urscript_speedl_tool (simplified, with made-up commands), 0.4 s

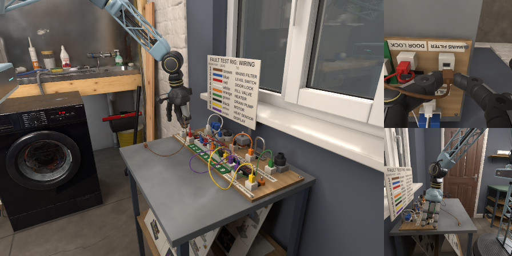R -49 366 1018, 11 99 11, -47 -4 88, 9, tips 0 -18 175, 30 95 176, 0 15 178, -30 96 176. Base. Camera 447, -1 36 93, 100 2 0

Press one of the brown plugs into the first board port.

speedl(in_tool([0.009, -0.003, 0.027, 0.00, -0.14, 0.02]), a=5)
rq_move(255)
set_thumb([0.000, 0.000, 0.000])
set_index([0.000, 0.000, 0.000])
set_middle([0.000, 0.000, 0.000])
set_ring([0.000, 0.000, 0.000])
set_base([0.000, 0.000, 0.000])
